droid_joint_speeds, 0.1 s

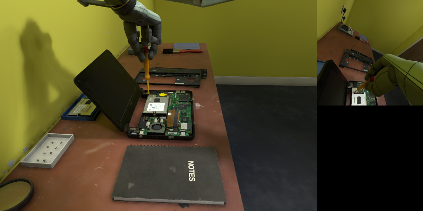R joints -74 32 65 -42 -105 93, 373 515 161, 5 -7 -100, 88 -46 8, 4, tips 20 45 148, 31 66 150, 8 69 149, -14 52 67. Torso joints 736. Camera -289 379 359, 86 13 -49, 13 -99 -4

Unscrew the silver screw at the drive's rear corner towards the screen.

[0.00, -0.47, 0.77, 0.01, 0.56, -1.10, 1.00, 0.000, 0.000, 0.000, 0.000, 0.000, 0.000, 0.000, 0.000, 0.000, 0.000, 0.000, 0.000, 0.000]
